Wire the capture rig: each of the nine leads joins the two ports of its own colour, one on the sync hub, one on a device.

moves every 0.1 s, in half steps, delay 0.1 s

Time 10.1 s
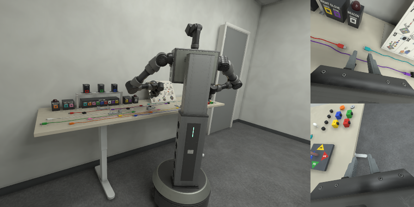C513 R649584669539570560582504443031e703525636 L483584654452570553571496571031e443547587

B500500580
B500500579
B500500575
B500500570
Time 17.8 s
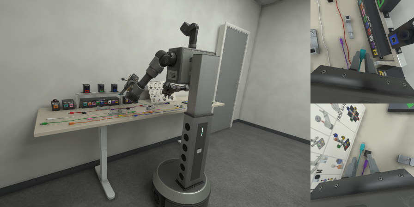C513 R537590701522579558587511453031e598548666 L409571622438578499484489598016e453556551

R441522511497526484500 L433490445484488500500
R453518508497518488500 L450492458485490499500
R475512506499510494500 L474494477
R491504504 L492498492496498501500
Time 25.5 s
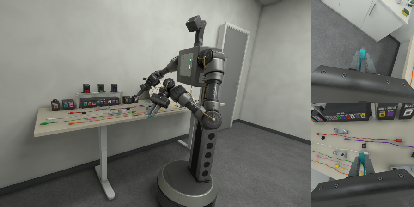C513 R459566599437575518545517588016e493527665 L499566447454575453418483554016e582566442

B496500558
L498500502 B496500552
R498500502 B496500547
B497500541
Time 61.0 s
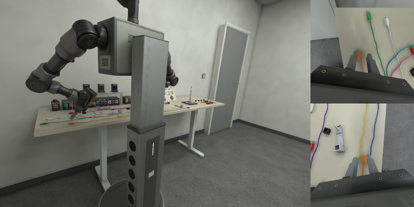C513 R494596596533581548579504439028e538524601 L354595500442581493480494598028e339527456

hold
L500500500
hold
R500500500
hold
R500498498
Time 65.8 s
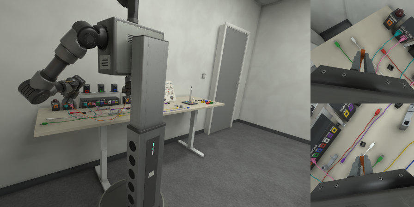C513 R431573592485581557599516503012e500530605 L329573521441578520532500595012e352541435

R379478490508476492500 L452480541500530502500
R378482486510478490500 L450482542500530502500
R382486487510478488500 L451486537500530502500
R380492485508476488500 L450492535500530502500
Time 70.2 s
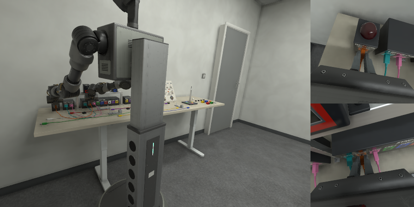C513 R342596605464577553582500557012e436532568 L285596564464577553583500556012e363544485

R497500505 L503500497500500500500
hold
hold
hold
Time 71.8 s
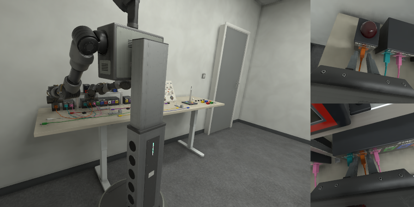C513 R342596605462576553582500557026e437533567 L286596564464577553583500556026e363544484

R521470485502504500500 L517470482500498500500
R548462487500510500500 L527460476503492497500
R579468507500522500500 L532466479510482490500
R606484534500532500500 L535482490515474482500
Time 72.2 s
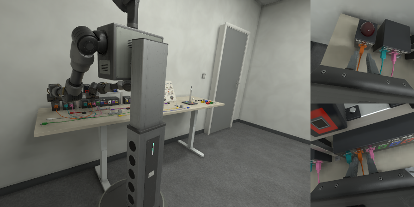C513 R351590604466576556586500551026e446539573 L290590560463577553579496561026e370549482

R613496549500536498500 L534494499514468481500
R612500555498538498500 L533498501511466483500
R612500553500538500500 L533498501507464484500
R616498552500538500503 L536498498503462485503
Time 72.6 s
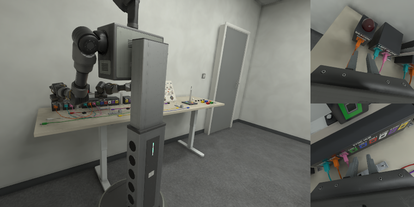C513 R373589614482576562596500528026e460543582 L297589560461577550561481577026e379553483

R615498550500538500500 L536498498501462487500
R614500553500538498500 L538500498498462490500
R614500553500540498500 L536500496496460491500
R614500553500540500500 L536502496492460493500
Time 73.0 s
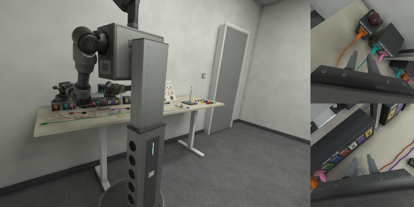C513 R396589624499577564600500502029e473543591 L305589559455581538537477590029e382554482

R611498549500538500500 L534504495489462496500
R613498549500538500500 L534506495487462499500
R613498549498538500500 L531508493486462501500
R613500549498538498500 L531510493485464505500
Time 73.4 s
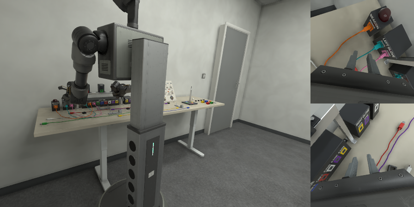C513 R419589634515577562597501476029e486542598 L312590558448584519511484598029e376551485

R613498549500538498500 L531510493483464508500
R611500547500538500500 L529510492482466512500
R610504545500536500500 L525510492481468514500
R610512545500538500500 L525510492485468514500
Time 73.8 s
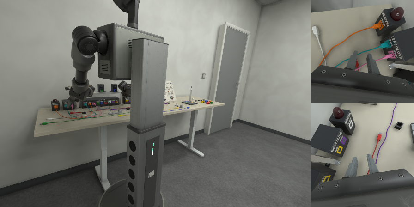C513 R442589644530578556588501452029e498541601 L317593557440580496488496599029e376543496

R610524544500538500500 L532510495491464506500
R596530538500534500500 L534512495496466501500e530466553
R574528529500526500500 L528512496500472500500e523474538
R545518519500518500500 L516510497500482500500e515482523
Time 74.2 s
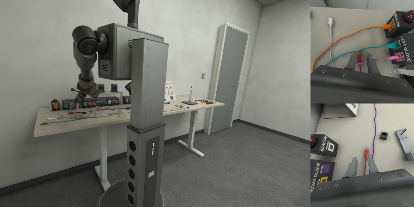C513 R461594652542578547574501433029e506542599 L323595556440577479466499594029e382536507

R520508506 L506504499e507488515
R504502501 L502500500500496498500e501496506
Le498500500
L500500500500500500500
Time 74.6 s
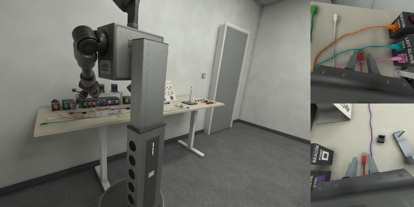C513 R464595653544578545571500430029e507543599 L324595556442578476462500592029e383535509

hold
hold
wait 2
R500518500 L500518500500502500500
R500534500500498500500 L500536500
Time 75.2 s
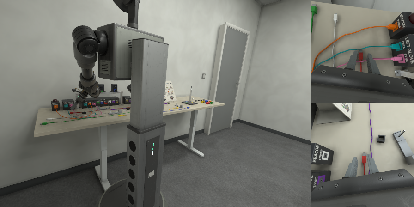C513 R464595653544578545571501430029e506543598 L324596556442578477462499593029e383535509

R502544498 L502544500500502500500
R502538498 L500538502500502500500
R500528500 L500526502
R500514500 L500514502
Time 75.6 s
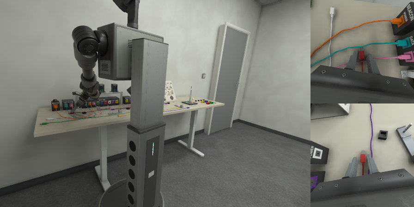C513 R464604653544578545572500431029e504547594 L324604556441577477463500593029e385536509

L500506500
hold
hold
R500500500500500500471 L500500500500500498471
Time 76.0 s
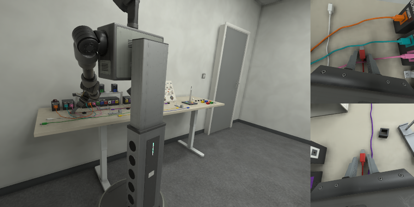C513 R464605653543578546572500431029e504547593 L324605556441578477464500593029e385536509

hold
hold
hold
hold
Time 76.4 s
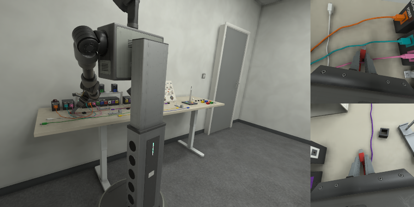C513 R464605653543578545572500431015e504547593 L324605556442578477464500593015e385536509

hold
R500496500 L500494500
R497472497500498500500 L502472502500502502500
R493442497500496500500 L503442503500504502500
R491412498503490503500 L503410505502508502500e459502482
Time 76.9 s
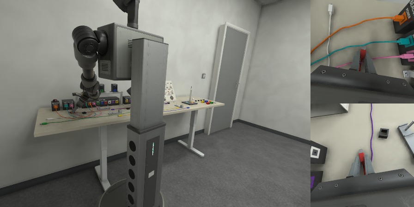C513 R463601652543578546573501431015e506545596 L325601556441578478465500593015e384536508

R495396497503486505500e550458540 L503392505504510501500e423486476
R503410487503486505500 L508408498504512499500e390472465
R510434479501488506500 L512436487504510499500e378462457
R513452475501490506500 L513458477502508498500e384468439
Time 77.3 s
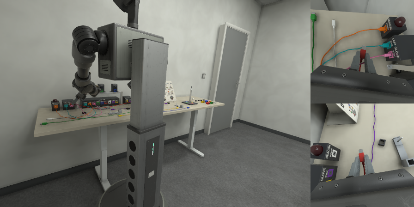C513 R463583651536578551578505438015e516537603 L326583557439578485472496596015e365532501

R521460465501488506500 L520466469503510497500e399482422
R537476437503486505500 L535476453508516498500e414498406
R554492410503484505500 L547490436512520499500e427504401
R562500400501484506500 L554496431516522499500e439498409
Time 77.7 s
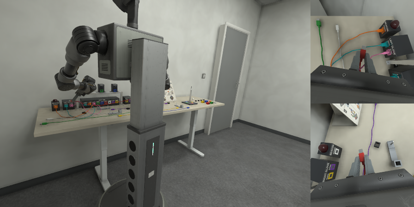C513 R468577641527579555583509446015e530531604 L332577550439579494481493598015e347530484

R562502398499484506500 L556500430516522497500
R560502399497486505500 L555500435514522497500
R552502403497486503500 L554502439510522498500
R535502406498484500500 L554500447506522501500
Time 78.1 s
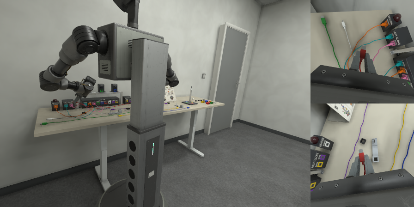C513 R481577621518580558589512455015e545522604 L343577537440579512496483598015e337527471

R499502420500478500500 L545500470498522502500
R443502455499470496500 L525500511491522506500
R397502490501466494500 L508500545485522507500
R377502507501466494500e409554506 L500500564483522508500
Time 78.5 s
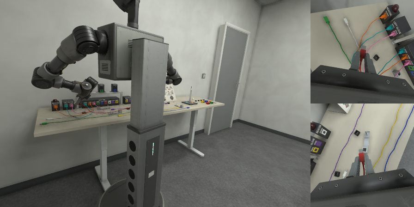C513 R477577608509579560595511471015e540526604 L351577534441578519512485598015e337526471

R372500505503468493500 L498498566483524508500
R375498501502466491500 L502492563487528507500
R377496498502466491500 L505486560491532504500e527520523
R377496498503466493500 L505480562495534503500e528524514
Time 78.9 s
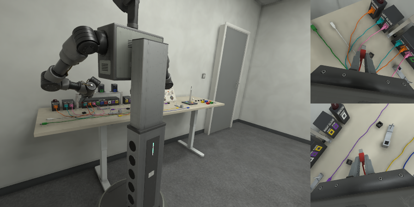C513 R451577609500578562600505494015e521535604 L350576547441578521530497595015e343530477

R377496498503464495500 L506474564497536503500e532530507
R378496496501462496500 L508468566498538502500e537538502
R376498494502462498500 L508464566500540500500e548544502
R379502492502462498500 L508462566500540500500e563552507
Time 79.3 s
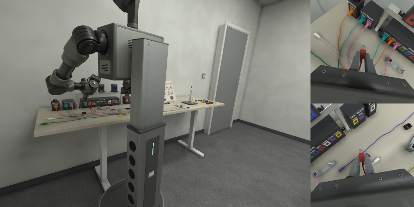C513 R426576608487578561598501519015e504541600 L352571560447578534553500585015e351538478

R378510496502460500500 L505462569500540502500
R386528502500464500500 L497470572501536504500
R393546509500468502500 L490480576500532502500
R407562514500472502500 L482492578500526502500
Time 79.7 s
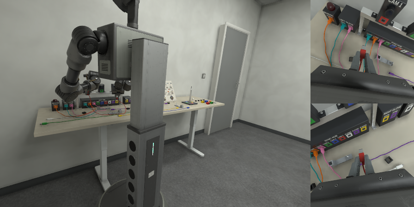C513 R402580608473578557590499544015e491548592 L352564574458578546574500568015e370549483

R424568517500478502500 L479500570502520502500
R444562516498484500500 L482504557502514502500
R464546514498490500500 L486504540500510502500
R485526505 L494502520
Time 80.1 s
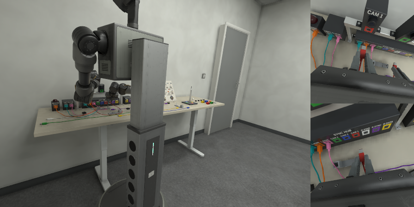C513 R387592611465578552583500556015e484551584 L348564587464578551582500558015e385550492

R497510503
L500498502
hold
hold
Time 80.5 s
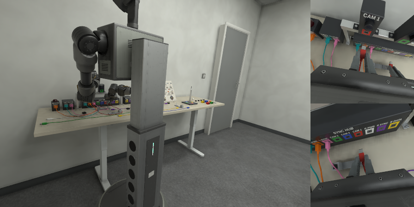C513 R386594611464578552582500557015e484552584 L348564589464578552583500556015e386550493

R500500500
hold
hold
hold
R488500519502500502500
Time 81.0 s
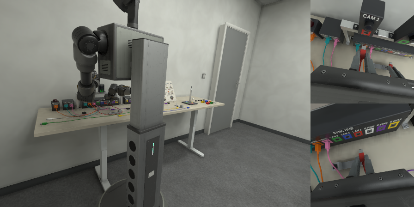C513 R386594611464578552582500557015e484552584 L348564589464578552583500556015e386550493

R475500536
R468502548
R469504544 L498500500500500498500
R475508536 L490500512494500493500
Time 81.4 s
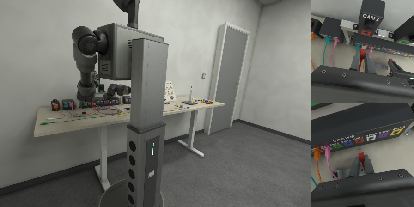C513 R381595620464577552582500557015e478550584 L347564589464578552583500557015e386550493

R484510522 L483500524488500490500
R491508514 L477500536485500489500
R492502512 L472500541485498489500
R492500512 L476498538
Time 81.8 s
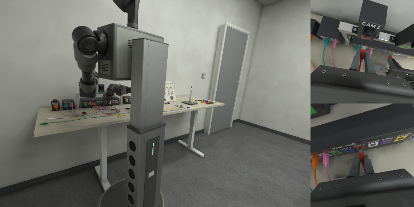C513 R378596624464577552582500557015e475549584 L343565595470585544582499557015e386541504

R489498515 L480498529
R487498517 L482498522
R486500519 L484498520
R483500524 L483498524
